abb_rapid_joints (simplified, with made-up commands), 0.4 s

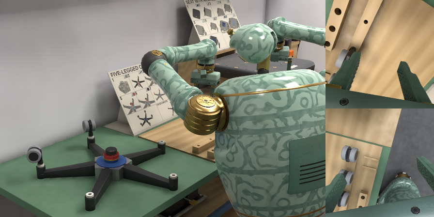R joints 157 61 -113 115 149 -124 132, 477 -330 274, 18 -15 -97, -64 -77 0, 110. L joints 126 9 -95 87 144 -109 60, 513 -11 188, 0 0 -100, 78 62 1, 58. Torso joints 174. Base. Camera -994 944 758, 84 -43 -32, -45 -89 0
T_ROB_R: MoveAbsJ [156.5,61.5,-113.5,115.1,148.9,-123.9,132.0], v10, fine, tool0;
T_ROB_R: g_MoveTo 110.0;
T_ROB_L: MoveAbsJ [126.0,9.2,-94.7,87.1,143.7,-109.1,60.5], v10, fine, tool0;
T_ROB_L: g_MoveTo 58.3;
Set_torso [173.5];
Set_base [0.0,0.0,0.0];

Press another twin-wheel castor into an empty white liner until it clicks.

T_ROB_L: MoveAbsJ [119.4,-3.2,-93.0,79.8,136.8,-107.5,51.3], v300, fine, tool0;
Set_base [0.1,0.1,0.0];
